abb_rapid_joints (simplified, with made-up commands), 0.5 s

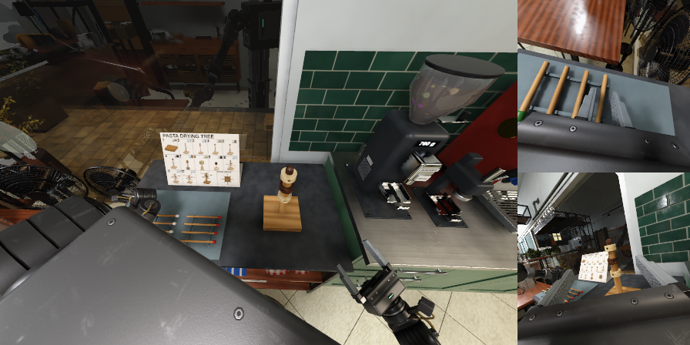R joints 22 55 -89 117 36 25 -144, 372 -130 1092, 48 84 24, 87 -50 0, 110. L joints -11 32 21 68 35 -70 -117, 186 789 846, -31 64 -71, 90 44 0, 27. Torso joints 917. Base. Camera 119 37 1610, 58 31 -75, 47 -88 0
T_ROB_R: MoveAbsJ [22.1,54.6,-88.6,116.7,35.5,25.3,-144.1], v10, fine, tool0;
T_ROB_R: g_MoveTo 110.0;
T_ROB_L: MoveAbsJ [-11.4,31.8,20.6,67.7,35.5,-70.5,-116.6], v10, fine, tool0;
T_ROB_L: g_MoveTo 27.1;
Set_torso [916.9];
Set_base [0.0,0.0,0.0];

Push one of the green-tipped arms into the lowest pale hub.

T_ROB_L: MoveAbsJ [-9.4,30.8,21.2,63.2,33.1,-66.8,-115.1], v40, fine, tool0;
T_ROB_L: g_MoveTo 2.7;
Set_base [-0.1,0.2,0.0];
